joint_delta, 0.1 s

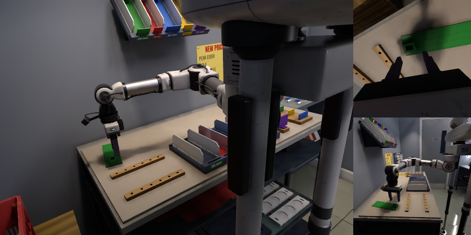R joints 23 95 -91 100 -85 88 -2, 700 238 68, 0 0 -100, 98 -18 0, 55. Torso joints 639. Base. Camera -126 440 484, 80 -48 -36, -54 -84 -9

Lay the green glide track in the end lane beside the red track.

R481496495480496496503501 B500500500
